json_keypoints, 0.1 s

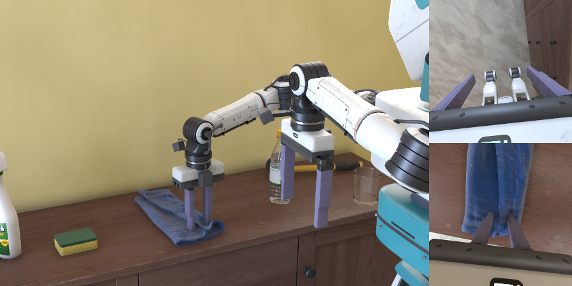R 430 -461 23, 0 0 -100, -99 -17 0, 36. L 373 -13 257, 0 0 -100, 0 -100 0, 128. Camera 990 1088 835, -34 -88 -34, -93 36 0
{"right": {"points": [430.4, -461.6, 142.7, 458.2, -456.2, 22.7, 402.7, -465.9, 22.7]}, "left": {"points": [372.6, -12.7, 376.8, 372.8, -86.8, 256.8, 372.6, 61.2, 256.7]}}

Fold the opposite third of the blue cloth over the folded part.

{"right": {"points": [428.8, -461.6, 141.0, 452.3, -457.1, 21.1, 405.6, -465.2, 21.0]}, "left": {"points": [372.6, -12.8, 376.8, 372.7, -86.9, 256.9, 372.5, 61.1, 256.7]}}
